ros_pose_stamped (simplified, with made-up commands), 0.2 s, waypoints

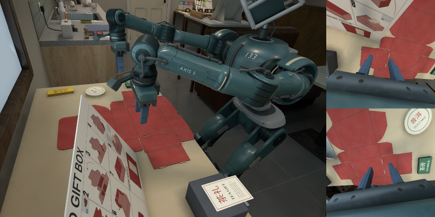R 610 -165 988, 0 15 -99, 0 -99 -15, 44. L 610 178 981, 0 -14 -99, 0 -99 14, 44. Base. Camera 752 662 1334, -34 -77 -54, -93 36 8
right_pose: {position: {x: 0.6104, y: -0.1649, z: 0.9878}, orientation: {x: -0.997, y: -0.002, z: 0.001, w: 0.077}}
right_gripper: {position: 0.0436}
left_pose: {position: {x: 0.6103, y: 0.1778, z: 0.9807}, orientation: {x: 0.998, y: 0.002, z: 0.000, w: 0.068}}
left_gripper: {position: 0.0441}
base: {forward: 0.0000, left: 0.0000, turn_left: 0.000}

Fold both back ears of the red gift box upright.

right_pose: {position: {x: 0.6094, y: -0.1645, z: 0.9884}, orientation: {x: -0.997, y: -0.002, z: -0.002, w: 0.071}}
left_pose: {position: {x: 0.6111, y: 0.1779, z: 0.9810}, orientation: {x: 0.998, y: 0.000, z: 0.000, w: 0.067}}
base: {forward: 0.0037, left: -0.0143, turn_left: -0.007}
